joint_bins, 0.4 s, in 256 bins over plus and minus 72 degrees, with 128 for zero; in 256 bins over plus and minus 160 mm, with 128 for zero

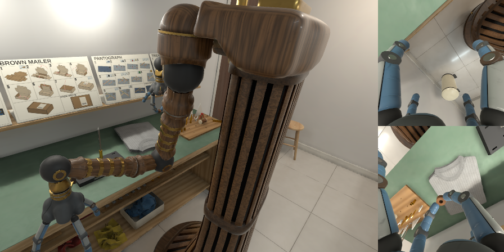R joints 47 105 -116 124 89 -60 77, 547 -200 261, 0 0 -100, 100 -5 0, 195, tips 0 -150 153, 21 0 180, 0 140 161, -21 0 181. L joints -46 21 114 123 -21 -113 12, 306 548 68, 0 0 -100, 0 -100 0, 195, tips 0 110 179, 110 0 179, 0 -110 179, -110 0 179. Torso joints 472. Base. Camera -283 774 791, 47 -76 -45, -82 -56 10

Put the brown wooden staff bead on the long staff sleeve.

107 127 135 122 134 122 142 255 128 128 128 128 128 128 128 128 128 128 128 128 128 128 128 128 128 128 128 255 128 128 128 128 128 128 128 128 128 128 128 128 129 128 128 128
